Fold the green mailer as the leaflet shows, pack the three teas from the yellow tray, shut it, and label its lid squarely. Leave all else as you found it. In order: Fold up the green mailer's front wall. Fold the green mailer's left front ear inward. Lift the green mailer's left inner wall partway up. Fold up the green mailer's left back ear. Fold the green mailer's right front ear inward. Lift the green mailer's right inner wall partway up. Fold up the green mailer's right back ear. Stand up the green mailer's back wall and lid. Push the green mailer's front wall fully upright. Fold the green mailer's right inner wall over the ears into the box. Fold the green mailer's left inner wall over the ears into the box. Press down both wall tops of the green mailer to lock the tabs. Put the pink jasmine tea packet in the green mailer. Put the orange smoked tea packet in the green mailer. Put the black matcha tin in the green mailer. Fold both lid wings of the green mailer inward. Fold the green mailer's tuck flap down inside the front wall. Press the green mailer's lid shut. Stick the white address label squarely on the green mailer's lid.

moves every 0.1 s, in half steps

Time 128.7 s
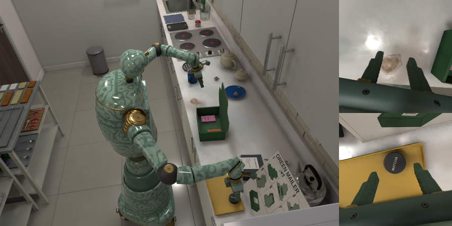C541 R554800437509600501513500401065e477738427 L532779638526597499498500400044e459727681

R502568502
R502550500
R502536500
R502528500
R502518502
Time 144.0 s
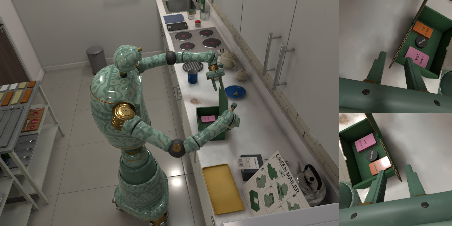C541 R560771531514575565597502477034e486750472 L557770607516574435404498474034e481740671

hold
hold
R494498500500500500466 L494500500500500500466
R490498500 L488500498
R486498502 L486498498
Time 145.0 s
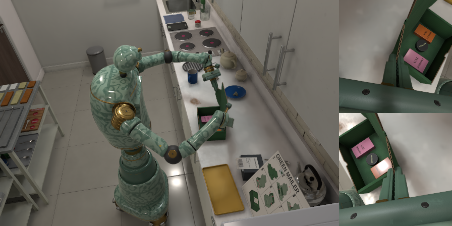C541 R555771532527574562591500460002e481754465 L552770606528574439410499456002e476740678

R482500510500540500500 L482498490500462496500
R482502510500540498500 L482498490498462494500
R480502510500538496500 L482500488498464492500e486490518
R480504512500538496500 L480502486498464490500e490494512
R480506512500538494500 L480502486498466490500
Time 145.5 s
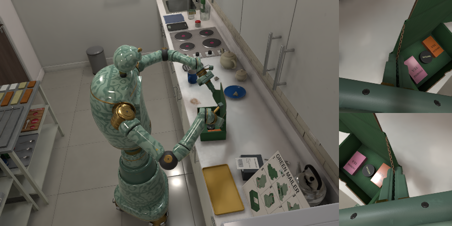C541 R551771534550572548571497430002e475757460 L547771603551572453431502428002e471738683

R480506514500538494500e494520508 L480504486496466490500
R480506514502536492500 L480504488496466488500
R480508514502536492500 L480504488496466488500
R482510514504536490500 L482508486494466486500
R484510514504536488500 L484510484492466484500
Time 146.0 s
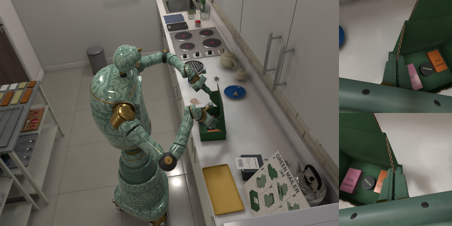C541 R546772537569566531545495411002e474763463 L543772601568566470456505411002e472743681

R482510516506534486500 L484510486492466482500
R482512516506534486500 L482510486492468484500
R482510516508534486500 L482510486492468484500
R482510516508532486500 L482512486490468482500
R482514514508530482500 L482514486490470480500
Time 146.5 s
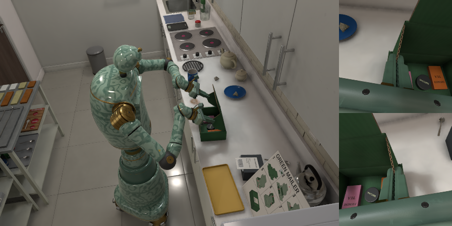C541 R541775541584553510514496401002e472775475 L539774597584553490486503401002e475755672

R482516514511530478500 L482518486491472476500
R482520512511526476500 L482522488491476472500e491556464
R480522510509522472500 L480524492491482470500e485550472
R480526506505512468500 L478528495495490466500e480540488
R480530502501504466500 L478532499501498464500e480528500
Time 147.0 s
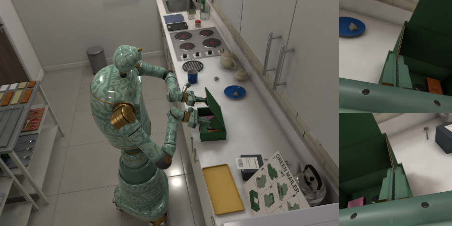C541 R536781544595529492490505401002e465785482 L534780595595529506509493401002e473768664

R480530496493492466500 L482530504507508466500
R482528492489486470500 L484528506511514470500
R490518494490490482500e499484468 L490518506508510482500
R496506498
hold
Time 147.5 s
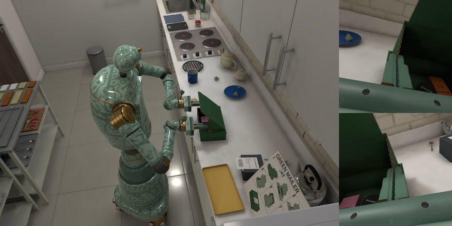C541 R532786543600508498498501400002e463783473 L531785596600508501501496400002e469769667

hold
hold
hold
R502500500
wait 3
R500500498500500500540
R500500498500500500540
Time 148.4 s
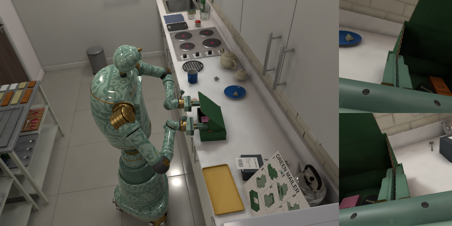C541 R533786543600508498498501400004e463782473 L531785596600508501501497400002e469769667

R500500500500500500540
R500498500500500500535
R500498500 L498500500
L498500500500500500500
R486496500498500506500
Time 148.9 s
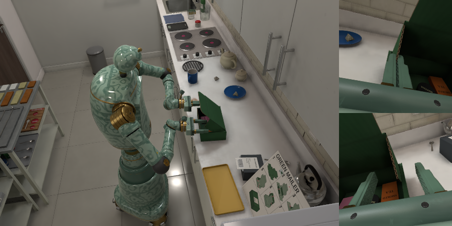C541 R533786543600508499498501400070e463782473 L531785596600509501501497400002e469769667

R458492501494498514500
R452490501488496522500
R470492501483494528500
R492492502483494534500e512496510
R498490502483494536500e518496516
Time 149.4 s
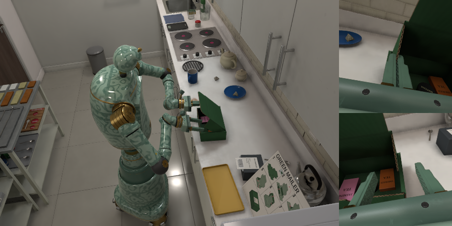C541 R526784543595532500504489401070e462783473 L531785596600509501501497400002e469769667

R496488502481494536500e517500524
R494488500481494534500
R494486502481492534500
R492480504481488532500
R492474506479484532500
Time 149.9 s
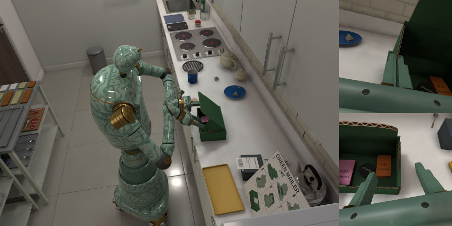C541 R524780544581558500517476405070e466785482 L531785596600509501501497400002e469769667

R490470506479482530500e519506558
R490470506481482528500
R492474506483484524500e533484539
R492478508486484522500e577422476
R494474506483482524500e602366434
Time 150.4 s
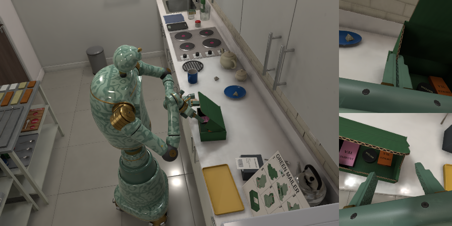C541 R522773546566575502538468413070e475780491 L531785596600509501501497400002e470769667

R494470500481482528500e591348440
R496462502481480530500e567362466
R500454510483476530500e548382487
R504450514485474530500e536396499
R508448516487472528500e528404505
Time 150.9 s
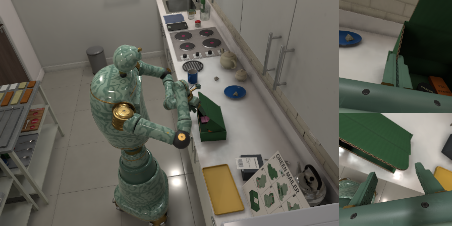C541 R522762548545589501563468429070e492746483 L531785596600509501501497400002e469769667

R508448516487472528500e522408509
R510448516487472528500e518412516
R522462520489472526500e513430526
R537478529491472526500e511452536
R555496535493472526500e513474556
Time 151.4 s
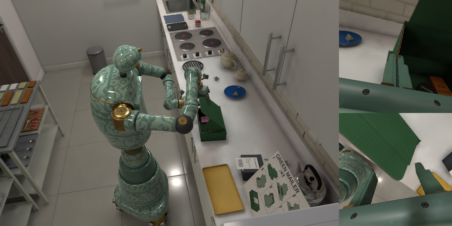C541 R529752554522598500585481451070e497726489 L531785596600509501501497400002e469769667

R567508542495470526500e512496574
R555522539495468524500e508506572
R531534533496468520500e505510560
R499548524498466516500
R472562517500464512500
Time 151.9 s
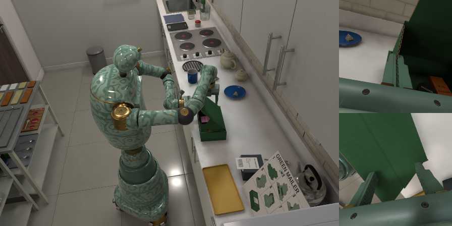C541 R536760563502600500598498479070e498727505 L531785596600509501501497400002e469769667

R472574511500464506500
R490582510500466502500
R516584506500478506500
R532574503500492510500 L500498498
R512526498498498512500
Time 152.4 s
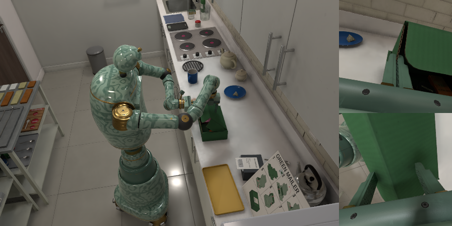C541 R537777565494600501600506499070e497741509 L531785596600508502502498400002e469769667

R480472500500500512500
R474460497500502506500
R486478498500502502500
hold
hold
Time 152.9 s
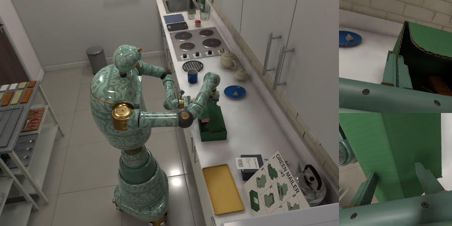C541 R533773565488599501599512499070e498736508 L531785596600509501501497400002e469769667

hold
hold
L498500500498500500540
L498500500498500500540
L498498500500502500540
L500498500500500500528
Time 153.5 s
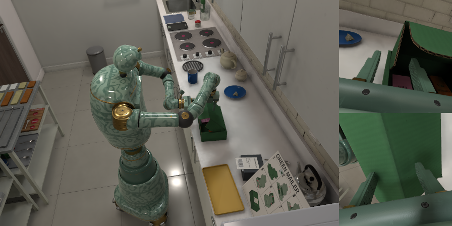C541 R533773565488599501599512499070e498736508 L531785596600509500501497400067e469769667

L500498500500500500500
hold
L488498502502502500500
L456496505504506504500
L442496511508512510500e483486536
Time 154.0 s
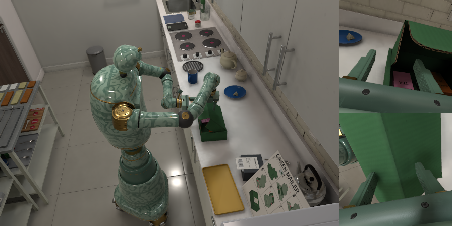C541 R534773565488599501599512499070e498736508 L525785596599511498498499400070e468769669

L466498517514520514500
L495500522520524518500
L509502526522526520500
L507502526522528520500
L507500526520528520500
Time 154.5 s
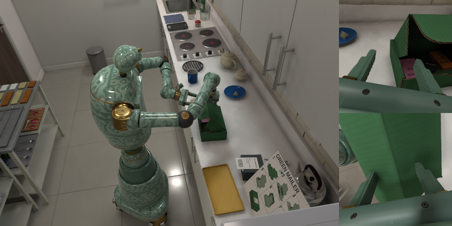C541 R533773565488599500599512499070e498736508 L524785602593529479474514405070e466753683

R498504500500498496500 L507500524519528522500
R492514498500496488500 L510502520521528522500e487422534
R488522496500496482500 L514504514521528522500
R486526496501496478500 L520502506521528522500
R488522498500498482500 L522502503519528522500
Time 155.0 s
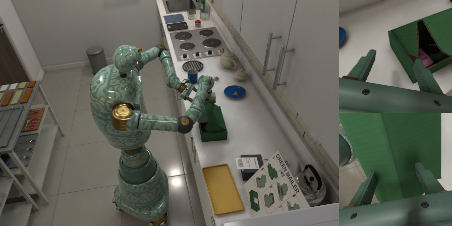C541 R532776564499600500600501501070e497741504 L527786606580549465450523417070e463734690

R494512500500500490500 L522502501520528520500
R498504500 L522502501522528520500
L522500501522528520500
L524500501522528520500e529428471
L522500501522526520500e531434465
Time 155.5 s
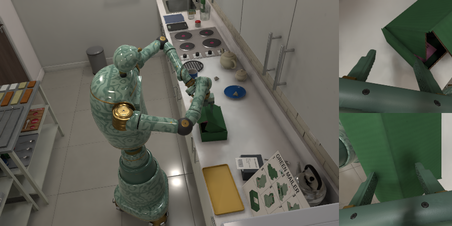C541 R531778564504600500600496501070e496743503 L533788606557571459424526440070e468718686

L522500503522526520500e529438459
L522500503522528520500e529454459
L522502501522528520500e527482467
L518506492522526520500e531510469
L514508486522526520500e533522465
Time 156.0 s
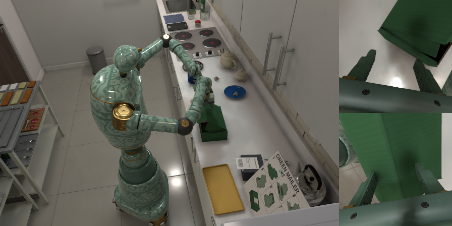C541 R531778564504600500600496501070e497743503 L538789606532587463408519465070e476710677

L510512484521528522500
L512510482522528520500
L514510482522528520500
L512512484520526520500
L512516484520524518500
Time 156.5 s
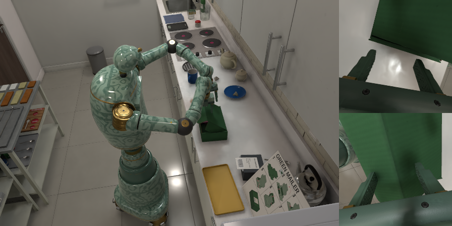C541 R531778564504600500600496501070e496743503 L542792601506597475400505492070e486714663

L510526484516520514500
L506538486510512508500
L502538492
L500522498
hold
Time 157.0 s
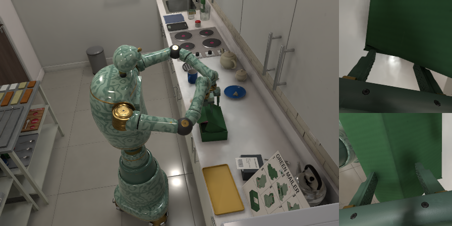C541 R531778564504600500600496501070e497743503 L543798599499598480400499500070e491719654

hold
R518512498500498498500
R534522497
R540532497500500502500
R536534499500500506500
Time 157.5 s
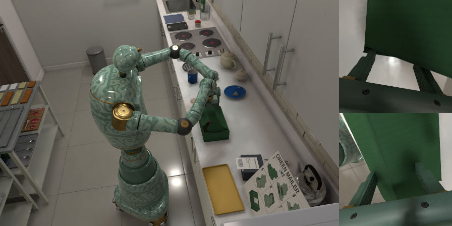C541 R536782564502600501600498502070e496746505 L543798599499598480400499500070e491719654

R522538501500500498500
R512540500500500484500
R500540500501500472500e480554480
R490534500501502468500e479556472
R480526500501502470500
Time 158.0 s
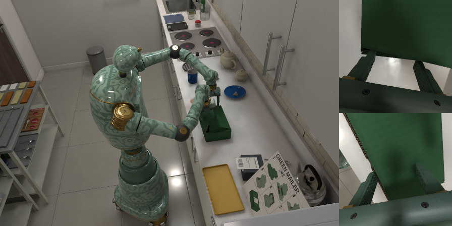C541 R537791563521598500598479502070e493756504 L543798599500598480400500500070e491719654

R474518501503500474500
R480510502502500484500
hold
hold
hold
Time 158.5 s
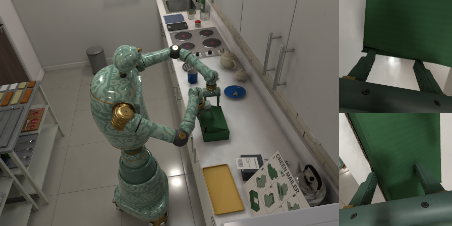C541 R534792563531595500595469502070e490761499 L543798599499598480400499501070e491719654

R498502502 L500476500500494498500
L502442496500490496500e492456506
L502420484498490488500e486438510
L501424470496492482500
L499450450496496484500
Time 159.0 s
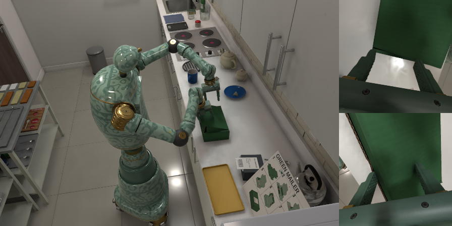C541 R534792563531595500595469502070e490761499 L543783595509597479401508494070e489709655

L499482438496498490500
L493522452498500494500
R498496498 L486548480
R494474492 L484558498
R492450482 L490554502
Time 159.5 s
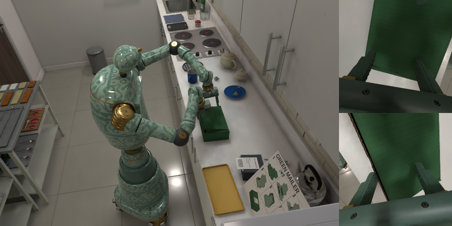C541 R533790563530595501595470502070e491759499 L541790587513597478401511493070e490711652

R493440466 L496544500e504518496
R495442456 L500534500
R495446452 L500520500
R497454454
R499472470
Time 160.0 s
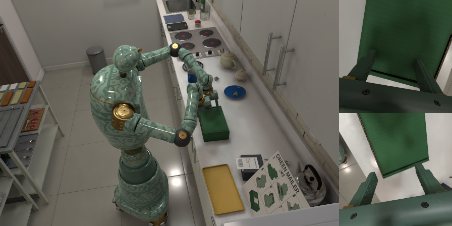C541 R532775551531595501595469502070e493749488 L541797587512597478401511493070e491714651

hold
R500498498
Re500506504
hold
hold
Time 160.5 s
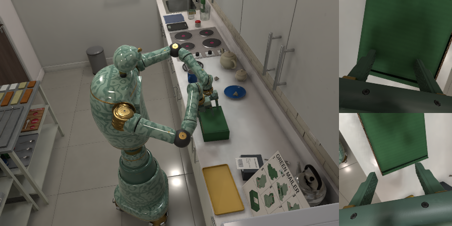C541 R532775551530595501595470502070e493749487 L541797587512597478401511493070e491714651

R511508466500500486460 L504474500498500504460
R522520430501502470460 L512444498496502510460
R526524411501502464468 L528430495494504514460
R526522411499502464500 L536438493492504516485
R526522413499504464500 L526462497494504512500
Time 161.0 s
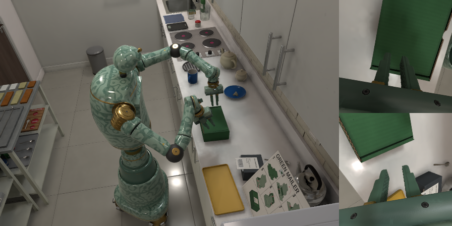C541 R538780532554584500584446501026e483760473 L547784586501596473400500495018e492714648

R526524415499504462500
R524522413499504462500
R524520413499502462500
R526520413499502462500
R526520413499504462500 L500500500
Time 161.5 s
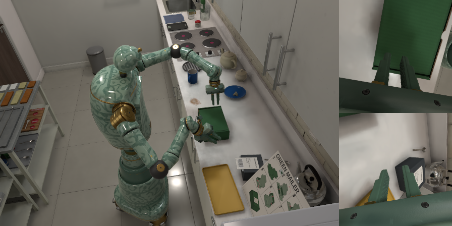C541 R544785512576564498564424500026e463766454 L547783586500596472400499496018e492714647

R526518415501504462500
R526520415501502462500
R528520415499502464500
R532518415499504462500
R542518421501504462500
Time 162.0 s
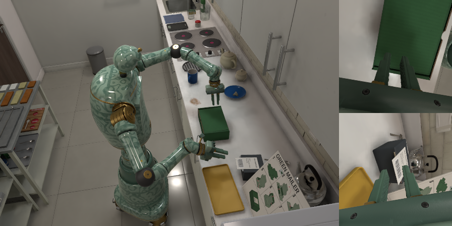C541 R553791487594533495533406499026e447764443 L547783586500596472400499496018e493714647

R546518433501502464500
R531512461501502478500
R510504486
hold
hold
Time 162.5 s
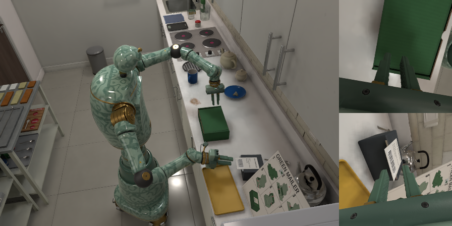C541 R558793480598520494520402499026e444767444 L547783586500596472400499496018e493714647

R500500500
hold
L500500500
L500500500
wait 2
R522508499
R542516499
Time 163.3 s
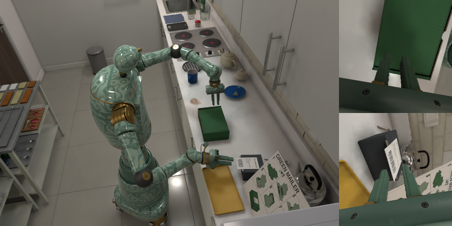C541 R559793480598521494521402499026e445768445 L547783586500596472400499496018e493715647

R546514499
R536508499
R518502498
hold
hold
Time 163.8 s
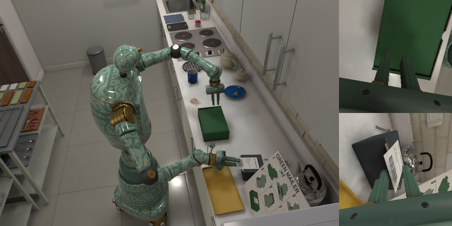C541 R567796479598521494521402499026e451770449 L547783586500596472400499496018e493715647

hold
hold
R498500500
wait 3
R498500500500498500474
hold
hold
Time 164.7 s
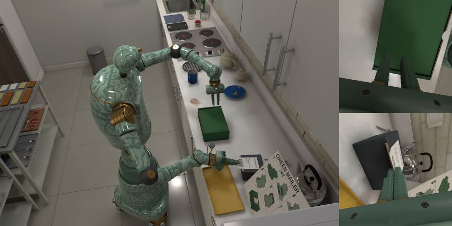C541 R567796479598521494521402499000e450770449 L547783586500596472400499496018e493715647

hold
hold
hold
R492456502
R486414506e501452468
R475406531e505456474
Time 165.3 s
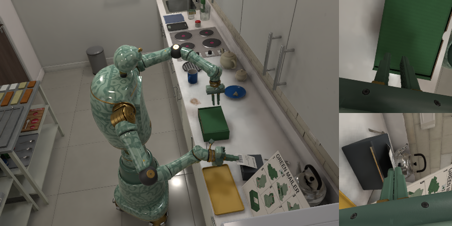C541 R565785480598520494520402499000e450766446 L547783586500596472400499496018e493715647

R471428561500498500500
R470454587500496500500
R470470599
R466480605500496500500
R464482605500494498500
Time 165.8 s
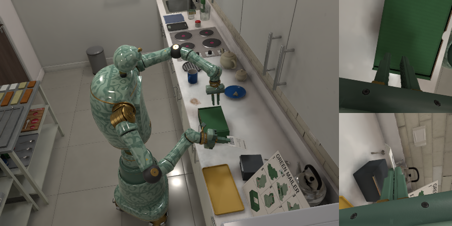C541 R557775504598521497521402500000e454768450 L547783586500596472400499496018e493715647

R466486605500494498500
R466488607e529542563
R466490607500496500500e528542569
R466494607500496500500e524542575
R464500607500496500500e520544580
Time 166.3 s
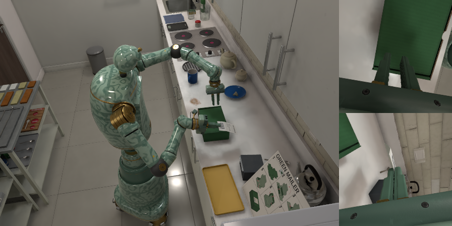C541 R548773532598520501520402500000e461780467 L547783586500596472400499496018e493714647

R464502605500496498500
R464508607500494500500
R466512605500494500500
R466522601
R468530591500496500500e498520572
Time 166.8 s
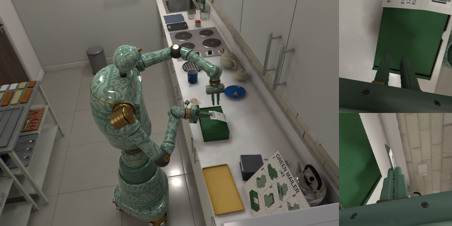C541 R540776556598520504520402501000e463789490 L547783586500596472400499496018e493714647

R479522560
hold
hold
R500500498
R500504500
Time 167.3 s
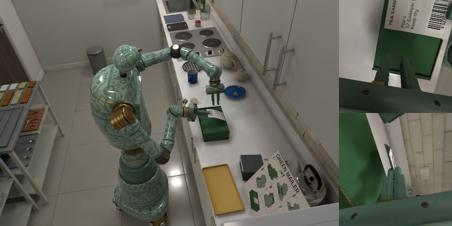C541 R537780564598520506520402501000e463790495 L547783586500596472400499496018e493714647

R498528500
R494552500
R490554500
R488542500
R486532500
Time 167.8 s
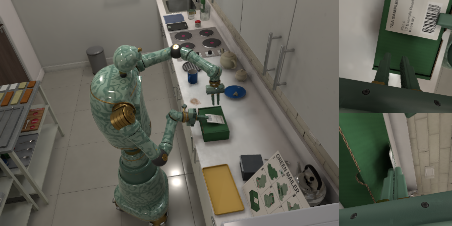C541 R536791564598520506520402502000e460792494 L547783586500596472400499496018e493714647

R488528500
R492518500
hold
hold
hold
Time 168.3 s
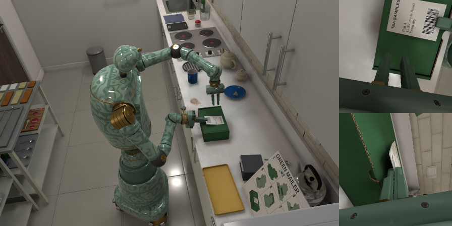C541 R534794564598520506520402502000e458793493 L547783586500596472400499496018e493714647

L503510464
L506520428e516512434
L508526408
L508528410
L506536422
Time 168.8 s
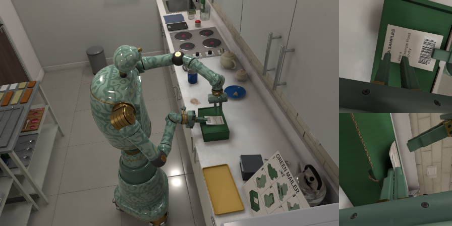C541 R534794564598521506520402502000e458793493 L549789567500596472400499496018e495719632

L503546438
R500498500 L503544464
R502500500 L502534486
L502518500
hold
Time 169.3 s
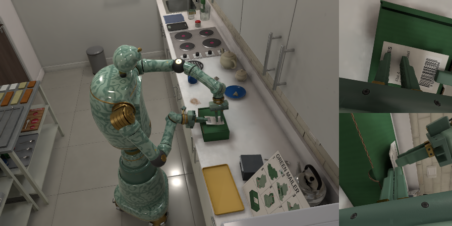C541 R535794564598521506521402502000e458793493 L549797561500596472400499496018e496726622

hold
L500506500
hold
R500498500500500498500
hold
hold
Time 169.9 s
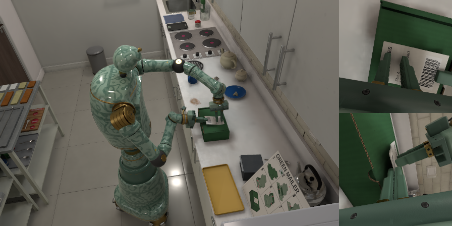C541 R535794564598520506520402502000e458793493 L549797561500596472400499496018e496727622

R500498500500500500512
Re506496498
hold
hold
R494500500
